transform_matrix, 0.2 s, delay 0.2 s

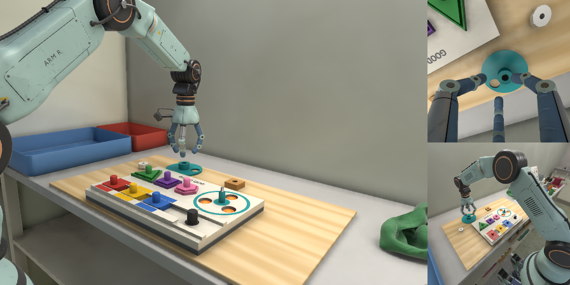R 564 107 864, -1 0 -100, 82 57 -1, 50, tips 0 -33 146, 29 17 146, -29 17 146. Base. Camera -139 -562 1130, 76 60 -24, 62 -78 3
matrix: -0.569 0.822 -0.010 0.564 0.822 0.569 0.000 0.107 0.005 -0.008 -1.000 0.864; gripper: 0.050; thumb: 0.000 -0.033 0.146; index: 0.029 0.017 0.146; middle: -0.029 0.017 0.146
base: 0.000 0.000 0.000

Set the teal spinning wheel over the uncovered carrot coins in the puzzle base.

matrix: -0.581 0.814 -0.003 0.574 0.814 0.581 0.008 0.118 0.008 0.002 -1.000 0.839; middle: -0.028 0.017 0.146
